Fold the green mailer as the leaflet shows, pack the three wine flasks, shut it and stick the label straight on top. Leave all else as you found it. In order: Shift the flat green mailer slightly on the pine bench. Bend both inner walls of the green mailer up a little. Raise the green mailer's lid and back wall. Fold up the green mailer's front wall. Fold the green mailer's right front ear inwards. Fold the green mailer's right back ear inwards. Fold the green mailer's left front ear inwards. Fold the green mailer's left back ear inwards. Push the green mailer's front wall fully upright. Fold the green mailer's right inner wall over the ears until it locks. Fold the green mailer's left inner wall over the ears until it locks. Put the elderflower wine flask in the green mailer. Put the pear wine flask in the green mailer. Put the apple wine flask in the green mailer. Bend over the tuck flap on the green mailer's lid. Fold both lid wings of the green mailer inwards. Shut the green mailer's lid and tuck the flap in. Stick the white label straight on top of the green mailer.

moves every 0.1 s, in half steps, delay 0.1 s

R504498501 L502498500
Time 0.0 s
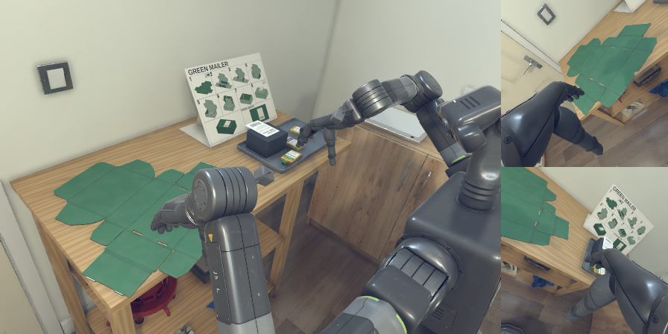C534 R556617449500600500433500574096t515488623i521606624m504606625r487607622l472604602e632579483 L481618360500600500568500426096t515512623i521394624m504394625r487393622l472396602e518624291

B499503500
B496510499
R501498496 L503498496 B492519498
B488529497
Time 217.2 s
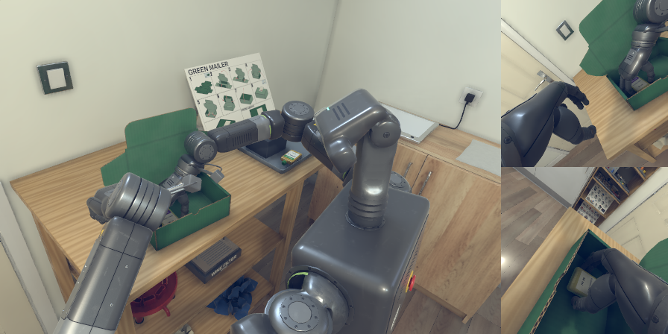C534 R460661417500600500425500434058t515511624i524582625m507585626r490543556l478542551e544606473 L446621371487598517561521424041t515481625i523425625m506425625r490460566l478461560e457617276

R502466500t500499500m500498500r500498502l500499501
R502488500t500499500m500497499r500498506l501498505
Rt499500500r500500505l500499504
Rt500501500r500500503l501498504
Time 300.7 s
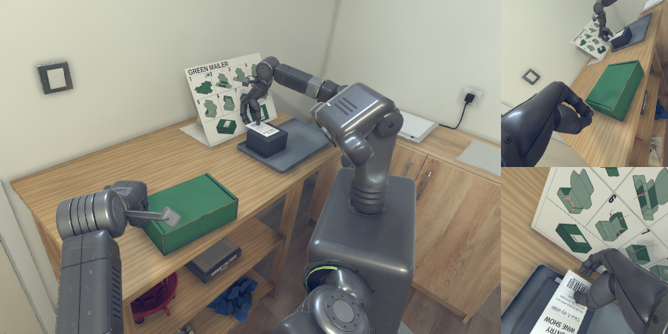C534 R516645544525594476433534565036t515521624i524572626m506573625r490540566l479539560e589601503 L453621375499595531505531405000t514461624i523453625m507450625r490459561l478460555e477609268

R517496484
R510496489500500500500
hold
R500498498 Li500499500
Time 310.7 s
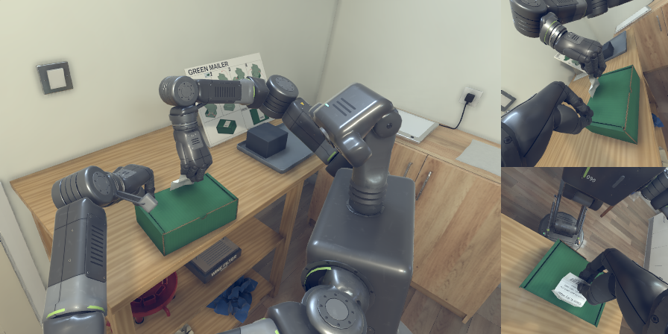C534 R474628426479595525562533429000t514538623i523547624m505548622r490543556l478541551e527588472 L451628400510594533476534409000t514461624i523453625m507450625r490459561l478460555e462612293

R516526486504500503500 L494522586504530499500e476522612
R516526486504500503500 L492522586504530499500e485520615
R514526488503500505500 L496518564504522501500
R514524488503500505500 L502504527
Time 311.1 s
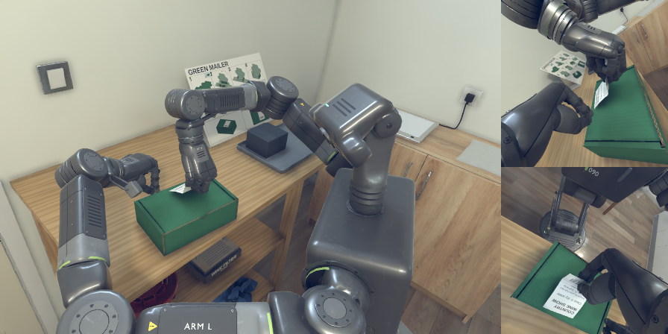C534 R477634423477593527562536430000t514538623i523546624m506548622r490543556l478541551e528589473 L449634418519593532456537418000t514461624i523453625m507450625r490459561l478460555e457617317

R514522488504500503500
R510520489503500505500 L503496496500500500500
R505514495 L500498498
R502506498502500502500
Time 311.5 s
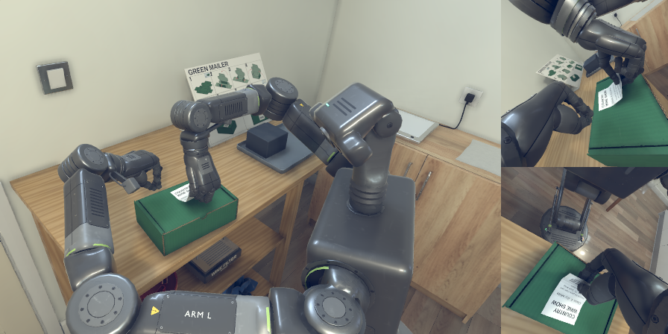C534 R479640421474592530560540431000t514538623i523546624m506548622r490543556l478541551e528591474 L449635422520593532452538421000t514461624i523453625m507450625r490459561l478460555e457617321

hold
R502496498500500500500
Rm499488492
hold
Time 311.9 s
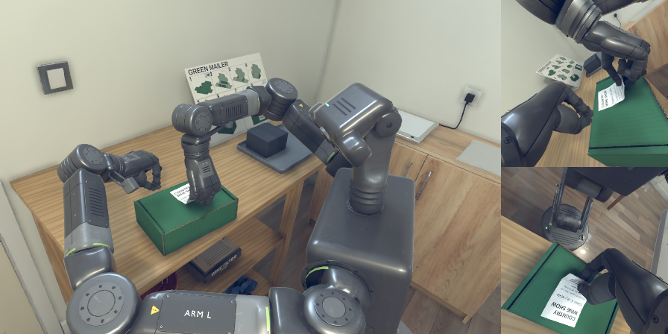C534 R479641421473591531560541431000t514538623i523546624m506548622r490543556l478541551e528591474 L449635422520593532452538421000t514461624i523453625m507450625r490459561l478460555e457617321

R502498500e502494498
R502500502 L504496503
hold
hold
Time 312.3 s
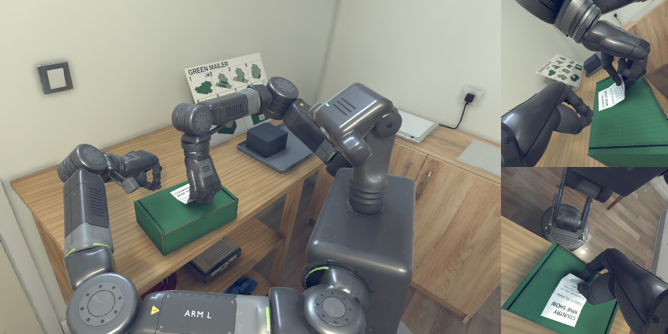C534 R479640421473591531560541431000t514538623i523546624m506548622r490543556l478541551e528590474 L449635422520593532452538421000t514461624i523453625m507450625r490459561l478460555e457617321

hold
hold
L502498498
hold
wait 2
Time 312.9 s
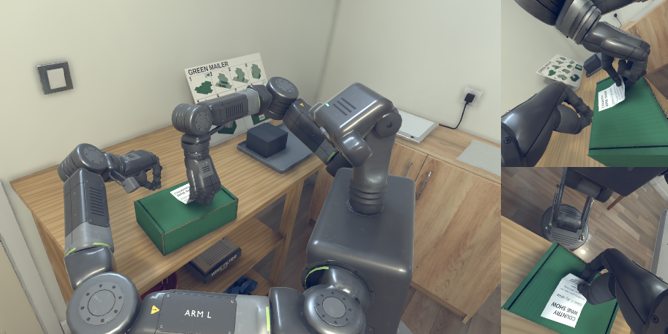C534 R479641421473591531560541431000t514538623i523546624m506548622r490543556l478541551e528590474 L449635422520593532452538421000t514461624i523453625m507450625r490459561l478460555e457617322

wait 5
Rt505531484m499487491
hold
hold
hold
hold
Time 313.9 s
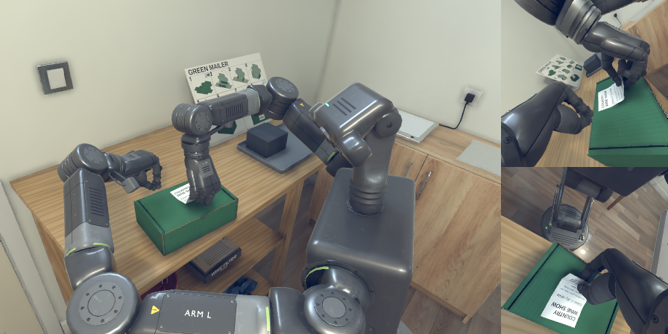C534 R479641421473591531560541431000t514538623i523546624m505548622r490543556l478541551e528590474 L449635422520593532452538421000t514461624i523453625m507450625r490459561l478460555e457617321

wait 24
R502498500500502500500 L506498503
R500498500500506500500 L520500511
R498498500500510500500 L539504523
R498498500500508500500 L546506526
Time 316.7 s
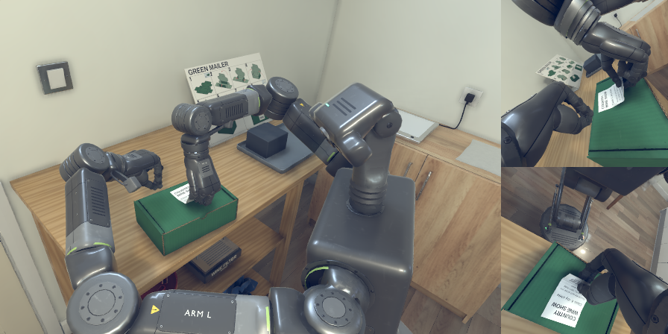C534 R479641421474591531559540430000t514538623i523546624m505548622r490543556l478541551e528590474 L451635423520593532452538421000t514461624i523453625m507450625r490459561l478460555e457617322

L546504528
R502498500 L546504528e500496510
L545506525
L539512521
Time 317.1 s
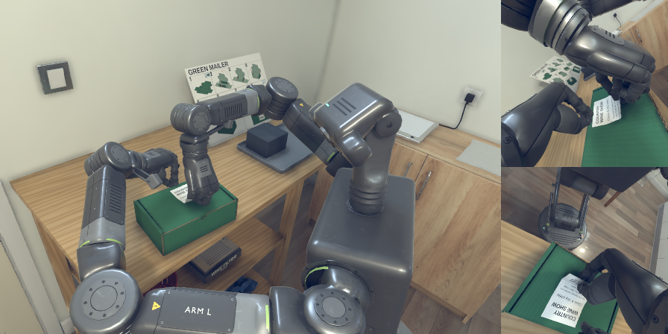C534 R478641421476592532556540428000t514538623i523546624m505548622r490543556l478541551e528590474 L460636429520593532452538421000t514461624i523453625m507450625r490459561l478460555e457617324

L528520515
L515522508
L506522503502500502500
L502518498
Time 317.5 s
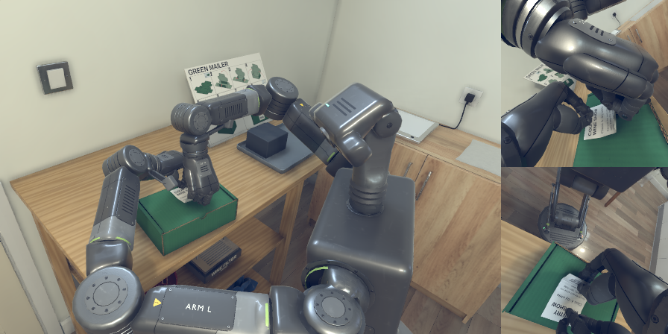C534 R478641421475591532556540428000t514538623i523546624m505548622r490543556l478541551e528590474 L466640433520593532452538421000t514461624i523453625m507450625r490459561l478460555e457619325

L502514498
L502512500
L502516500t502483493i499504497m499508495
L502516500498500500500t504471485i497511494m498514491r500499499
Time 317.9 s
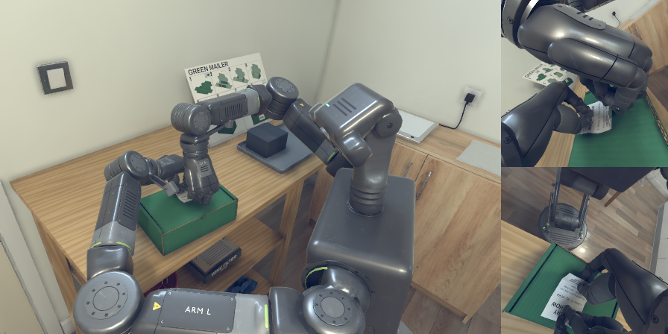C534 R478641421475591532556541428000t514538623i523546624m505548622r490543556l478541551e528590474 L466643432519593533452538421000t514459624i523452625m507450625r490459561l478460555e457621325

Lt505466480i495514492m497517489r500499498l500499498
Rt506531484m499486490 Li495512493r500499497
Lt504474484i496508495m498514491l501499498
Lt505472483i496512493m498515491r499499497l500499498
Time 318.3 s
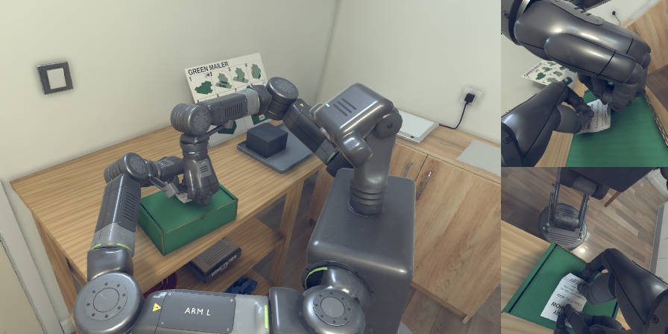C534 R478641421476591532556540428000t514538623i523546624m505548621r490543556l478541551e528590474 L466644432519593533452538421000t514453621i523454624m506451624r490458559l478459553e457621325

L504510501
L504514501i495510494
Li496513493l500500499
L502516500t506472484
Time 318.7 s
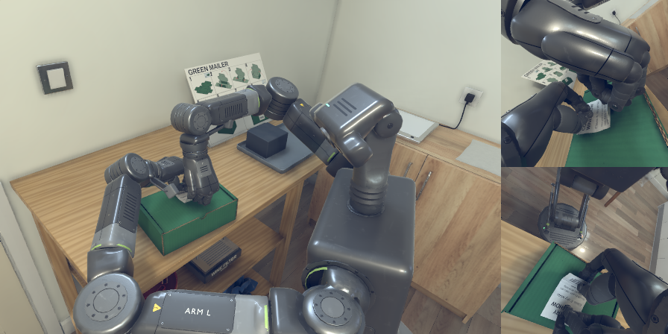C534 R478641421475591532556540428000t515538623i523546624m506548621r490543556l478541551e528590474 L466644432519592533452538421000t514452621i521454623m506451623r490457556l478458551e457622325

L502518502i498514493
Lt505476486i498512494m498514493r500499499
Lt503483491i499508497m499510496r500499498l500499498
L504518501t501491495i501503499m498506499r500499498
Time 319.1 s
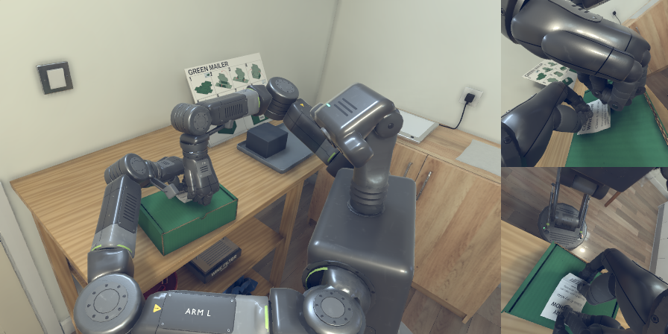C534 R478641421475591532556541428000t515538623i523546624m506548621r490543556l478541551e528590474 L466644432519592533452538421000t514451621i522454624m506451623r490457556l478458551e457622325

Lt499500498i502499501m498501501r500499498
Lt498507501i501495502m500498503r500499499
Rt504523490i496490495m499489493 Lm500497503r500501502l501501502
Rt501508498i499497499m500496498 L500520500r500501504l501502504
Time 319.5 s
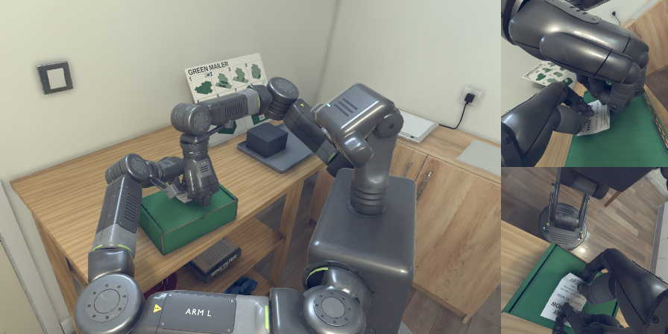C534 R478641421475591532556541428000t515538623i523546624m506548621r490543556l478541551e528590474 L467644432519592534452538421000t514453620i525452625m504451623r490456554l477457549e457622325

Rt500499500i501500500m500501500 Lt499498499i499502499m500500501r500502505l501502505
Rt501499500i504501500 Lt501484493i497510496m499507497
Rt500499500i501502500m500502500 Lt504472485i495516492m499514493r500500501l501500501
Rt500498500i501502500m500503500 Lt504473485i494515492m500514493r500499499l501499499
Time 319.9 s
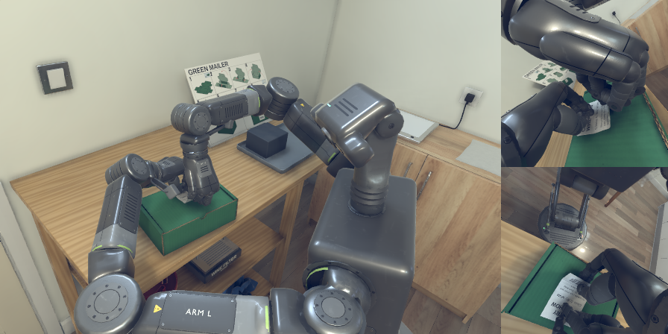C534 R479641421475591532556540428000t514535623i523548625m506548622r490543556l478541551e528590474 L467644432519592534452538421000t515452620i526451625m503452623r490458559l478459554e457622325

Rt501495500i501508500m500508501r500499501l500499501 Li496516491r500499498l500499498
Ri501511500m500511502r500498504l501498503 Li498518491m498514493r500499498
Rt501498501i500510501m500512504l501498505 Lt504478486m498513493r500500498l500500499
Rt500501501m500510504r500499507 Lr500500499l500500499
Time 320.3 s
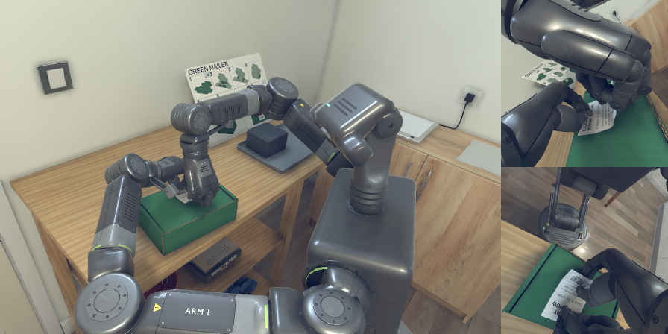C534 R478641421476591532556540428010t515531623i524555624m506556622r490542558l478540552e528590474 L466644433519592534452539421000t516447619i522451625m506454622r490457557l478458552e457622325

Rm500507503 Lt504478487m498513493
Rr500500504l500500502 Lt502485491i496513494m498510496r500499498l500499498
R502496498m500498500r500500502 Lt501492495i499509496m498506498
R505490497i500501500m500496499r500500502l500500502 Lt499500499i501505499m498502501r500499498l500499498
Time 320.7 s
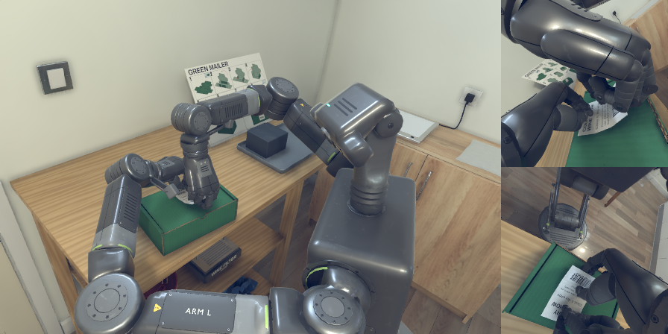C534 R479641421475591532556540428017t515532624i524561625m506566626r490541564l479539556e528590474 L466644433519592534452539421000t516447619i523450625m506453622r490457556l478458551e457622325

R508484491 Lt498508501i502501500m499497503r499499498l500499498
R514476486l500500502 Lt498511503i500498501m501496504r499500500l500500501
R519468485 Lr500501503l501502503
R522462489m500499500 Li500499500m500496504r500502504l501502504
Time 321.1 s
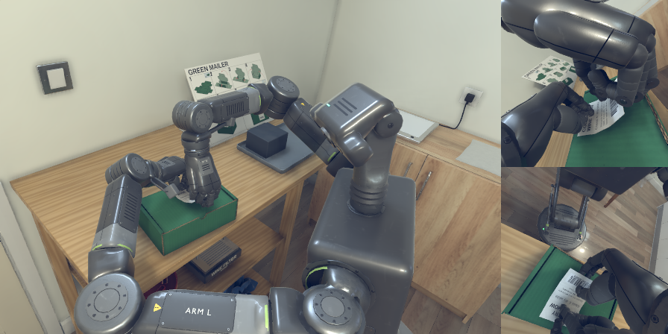C534 R480638420475591532556540428015t515532624i524562625m506562626r490541566l478539559e528589474 L467644433519592534452538421000t515449618i525451625m504454622r490456554l477457549e457622325

R529456497500504500500i500499500e518474503 Lt497509502i501499500r500502504l501502504
R542454513498514500500e537474522 Lr500501503
R554458531494524499500e552484541 Li501498501
R560466544492530497500e565492551 Lr500500501l501500501
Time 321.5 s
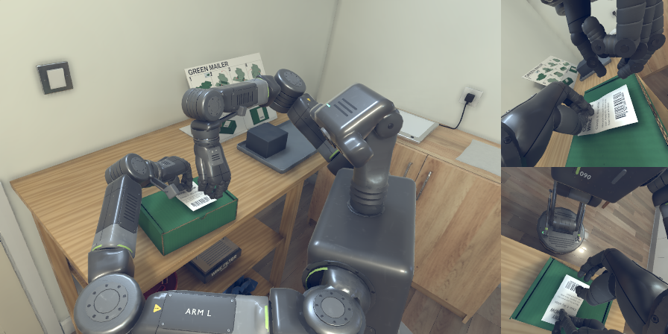C534 R487629419477592533553540425015t515532624i524561626m506562626r490541566l478539559e533584475 L466644433518592534452539421000t516450617i526451625m504454622r490459559l478460554e457622325

R560474552490534496500e572500554 Lt496508503r500500501
R558476554490536496500e575506553
R558474552492536497500e581506550 Lt496508502
R558476552492534497500e580510543
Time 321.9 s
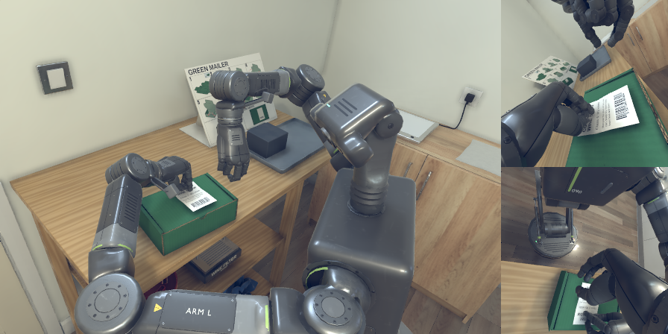C534 R500623430486594531533534412015t515532624i524561625m506561626r490541566l478539559e549583487 L467644433518592534452538421000t516451618i527449626m504455622r490458560l479460554e457622325

R558476554492534497500e583514540
R558476552492536497500e584516534
R555478547492534497500
R534486528496520497500
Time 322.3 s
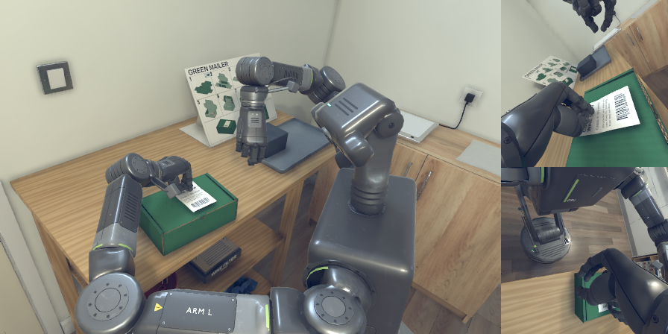C534 R513618441496596528509528404015t515532624i524561625m506561626r490541566l478539559e567586496 L467644433518592534452538421000t516452617i527448626m505455622r490458560l479460555e457622325

R511492510
Lm499494505
R499498496
L501518496
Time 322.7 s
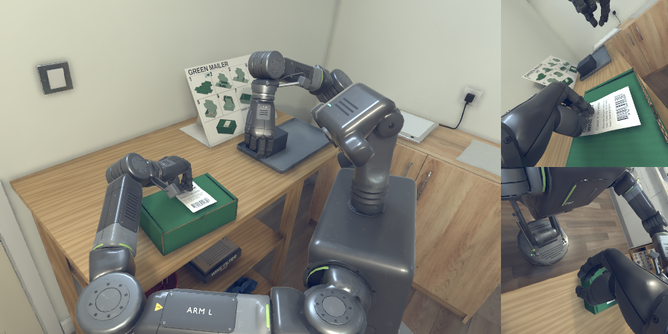C534 R518616445499597526501526403015t515532624i524561625m506561626r490541566l478539559e573588498 L467644433518592534452538421000t516452617i527448626m504455622r490458560l479460555e457622325

L506510491
L510500487494500497500
L517496482i500501500
L519494483i499501499
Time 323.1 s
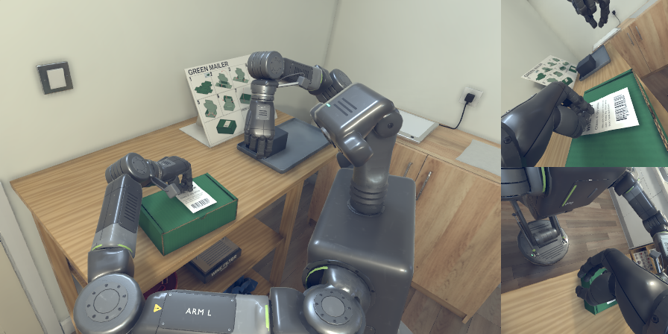C534 R518616445499597526501526403015t515532624i524561625m506561626r490541566l478539559e573588498 L467644432519593532452537421000t515455618i527448626m504453624r490458560l479460555e457622324

L515500484i499501500
L510506485t500488495i497507497m500506496
R500500498 L510512487t503475488i495514494m499513491r500500499
L508516489498500500500t504470484i494516492m500517489r500499498l500499498
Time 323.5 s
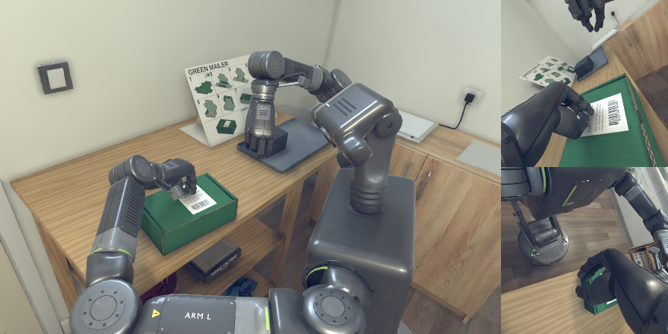C534 R518616445499596526501526404015t515532624i524561625m506561626r490541566l478539559e573588498 L470644429519593532452537420000t512456619i525451625m503450626r490458560l479460555e457621321

L505516493t502479489i496507496m498514492r500499497
L505514495t501487493i498502499m495510495l500499498
L510506489t500496497i500499501m495506498r500499498l500499498
L512498486t499504500i501495502m496502500r500499498l500499498
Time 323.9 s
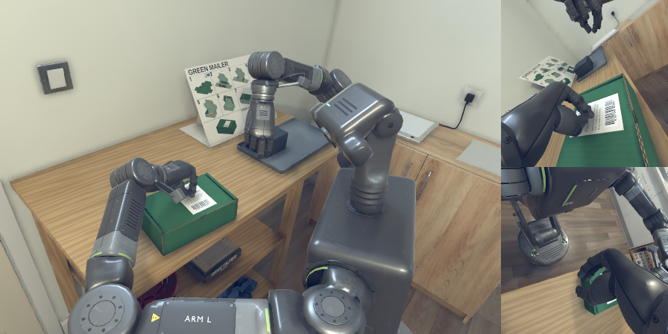C534 R518616445499596526501526404015t515532624i524561625m506561626r490541566l478539559e573588498 L471644428519593532452537420000t514453619i524456623m508448625r490458558l478459552e457622319

L511494484t500507502i501496502m502502501r500499498e500490488
L513492484r500501500l501501501e500490486
L513498484m501501500r500501502l501501502e502496486
L512508488i500499500r500501503l501501503
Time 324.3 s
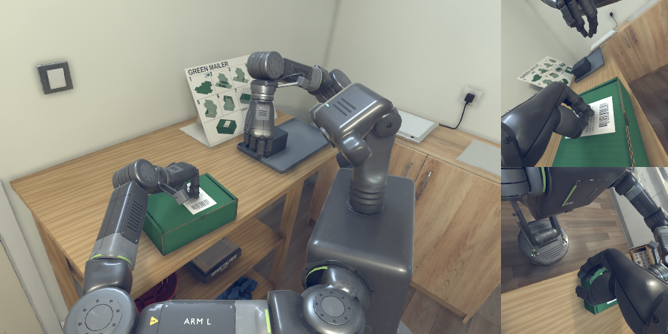C534 R518616445499597526501526403015t515532624i524561625m506561626r490541566l478539559e573588498 L473643425519593531452536420000t513457619i525451625m504449627r490457556l478458551e457620316

L510512489t501489496i497506498m499507496r500501503l500501503
L508516489t502476488i495513494m499513492r500501501l500500501
Lt504471483i495516492m499517489r500500499l500500499
L505514493t502479488i496510495m498513492r500499497l500499498
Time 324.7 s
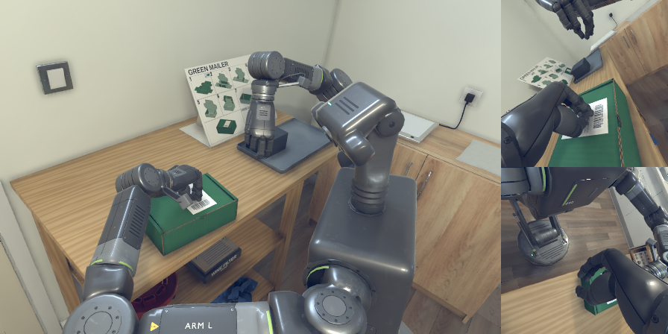C534 R518616445499596526501526404015t515532624i524561625m506561626r490541566l478539559e573588498 L475644423519593532452537420000t514454619i525454624m505450626r490458560l478460554e458621314

L509506491t501487493i498504499m495509496l500499498
L514496486t500495497i500500501m495505499r500499497l500499498
L515492484t499504500i500495502m496501501l500499498
L513492484t500507501i500495502r499499498
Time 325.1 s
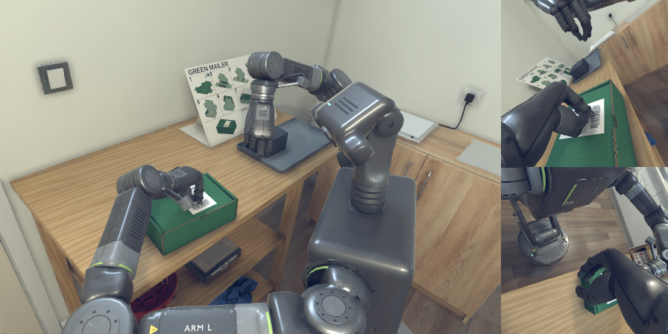C534 R518616445499597526501526403015t515532624i524561625m506561626r490541566l478539559e573588498 L476644421519593531452537420000t513453618i525455624m503449626r490457556l478458552e458621313

L512498486t500505501r499500501l501501501
L510506487i501498501m501500500r500501503l501501503
L510512489t501495499i499503499m501503498r500501504l501501504
L508514491t503480493i497510496m500510494r500501503
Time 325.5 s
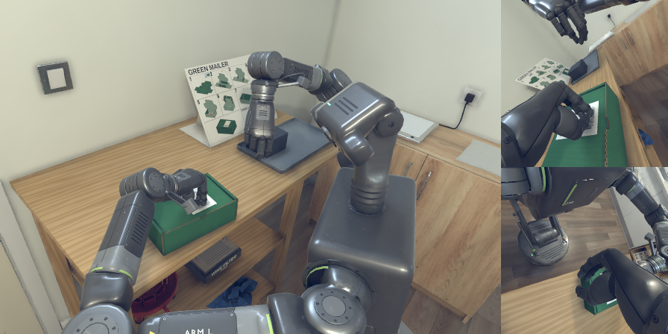C534 R518616445499596526501526404015t515532624i524561625m506561626r490541566l478539559e573588498 L479644419519593531452536420000t513459619i525450626m504450626r490458557l478459552e458621310

L505514493t505469484i495515492m499516489r500500501l501500500
Lt504478489i496511494m500514492r500499497l500499498
Lt502490495i498506497m501510495r500499497
Lt498498498i499502499m498505498l500500498
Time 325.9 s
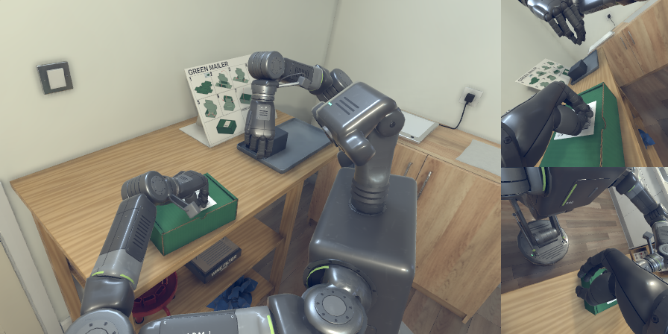C534 R518616445499596526501526404015t515532624i524561625m506561626r490541566l478539559e573588498 L479645418519593532452537420000t516450618i524454624m507450624r490458559l479459553e458621309

Lt496506501i499497501m498501500r500499498l500499498
Lt498509502i501496502m502500501
Rt500497500i500503500m500503500 L500508498t498507501r499500500l501500500
Rt500492500i500509500m500508500 L502490498t498511502i501494502m501495502r500502502l500501501
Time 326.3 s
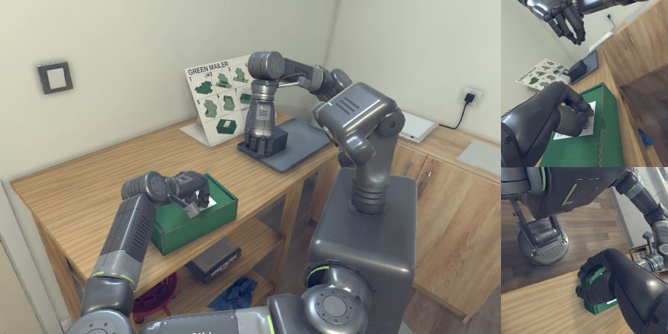C534 R518616445499596526501526404015t515532624i524561625m506561626r490541566l478539559e573588498 L480645418519593532452537420000t515452618i525451625m504450624r490457556l478458551e458621309

L501468496t497519503i501487502m500485502r500501503l501502505e498478502
L490448486498496500500t497522503i501481502m500483502r500502508l501503506e500466486
L477442470498488502500t499516502i501484500m501485500r500501505l501502507
L463448452496482501500t501508502i499493499l500501504
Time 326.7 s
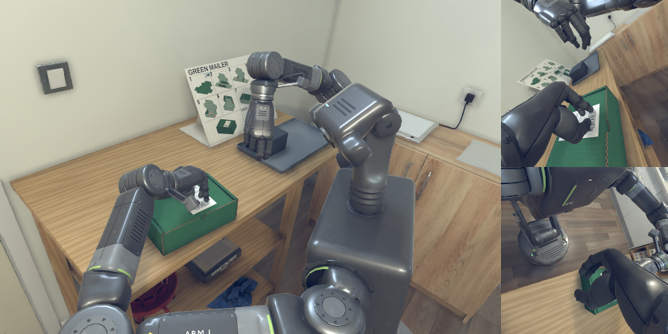C534 R518616445499597526501526403030t515525624i524570625m506569626r490541566l478539559e573588498 L478639417519593531453536419015t512470621i526441628m505438626r490459560l479460555e458617308

L449460439496476501500i499493498r500500502
L442464434496474501500i499496498l500500501
L442464432494474501500t501499501i499497499r500500502e524472437
L444464434494474501500t501499501i499500499r500500502e526472441
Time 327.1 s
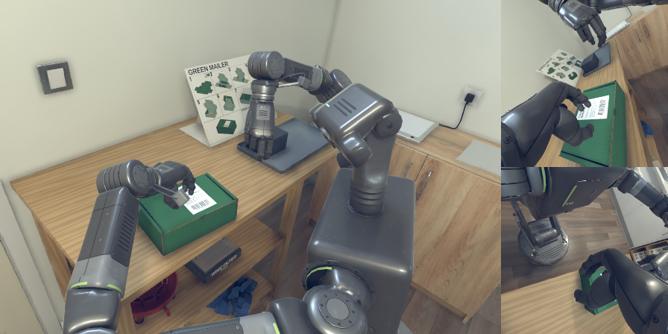C534 R518616445499596526501526404031t515524624i524570626m506569626r490541566l478539559e573588498 L468630405513594531467533412033t513478622i525430627m506430626r490459564l478461559e461612296

L444464434493472503500t501499501
L444466434493474503500
L442464434493474503500t501499501m500500499
L442464434494474501500
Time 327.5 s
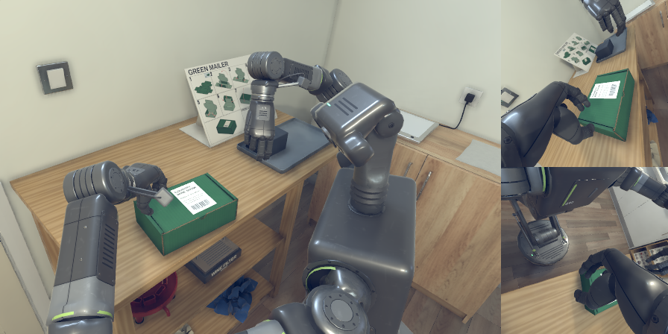C534 R518616445499596526501526404031t515524624i524570626m506569626r490541566l478539559e573588498 L455622390505596528485529405032t514477623i524430626m506430626r490459566l478461559e467607284

L447466439494474501500
L470478463496484501500
L492492487
hold
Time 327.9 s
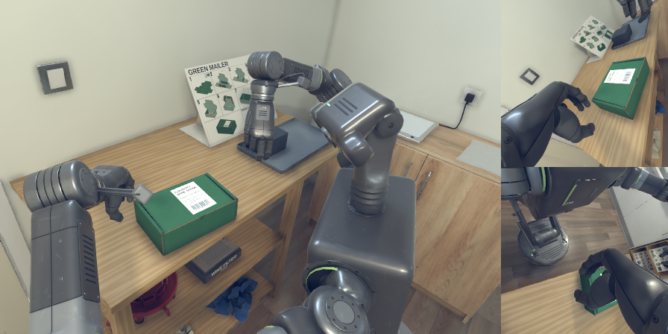C534 R518616445499596526501526404031t515524624i524570626m506569626r490541566l478539559e573588498 L444616378500597525502525403031t515476624i524430626m506430625r490459566l478461559e470606278

hold
hold
L502498500
hold
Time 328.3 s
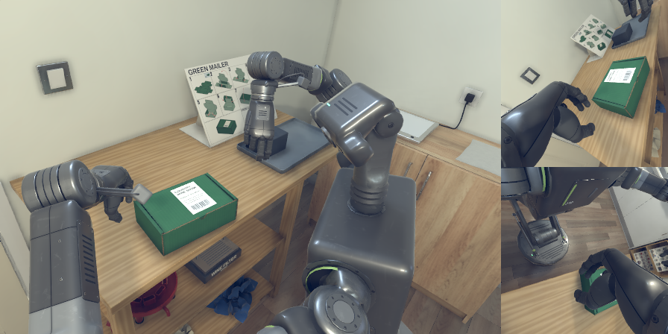C534 R518616445499596526501526404031t515524624i524570626m506569626r490541566l478539559e573588498 L443616378500597525502525403031t515476624i524430626m506430625r490459566l478461559e470606278

hold
hold
hold
hold
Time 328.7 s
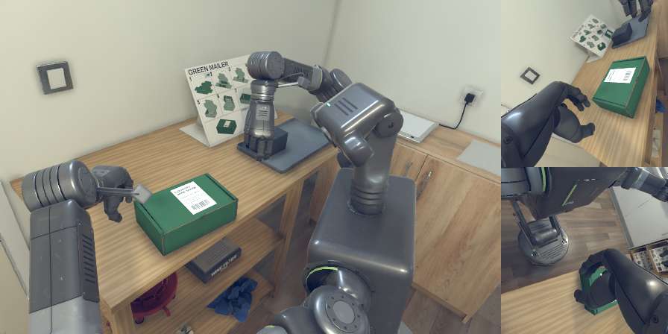C534 R518616445499596526501526404031t515524624i524570626m506569626r490541566l478539559e573588498 L443616378500597525502525403031t515476624i524430626m506430625r490459566l478461559e470606278

hold
hold
hold
hold
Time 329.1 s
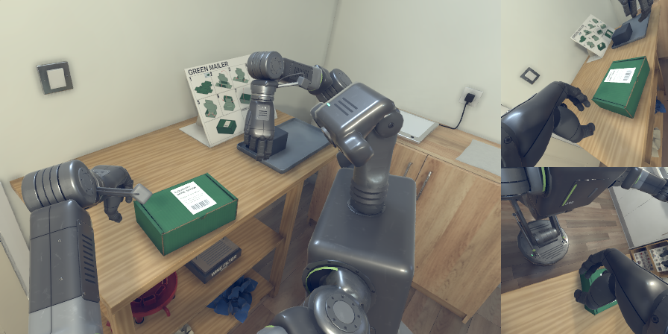C534 R518616445499596526501526404031t515524624i524570626m506569626r490541566l478539559e573588498 L443616378500597525502525403031t515476624i524430626m506430625r490459566l478461559e470606278

done
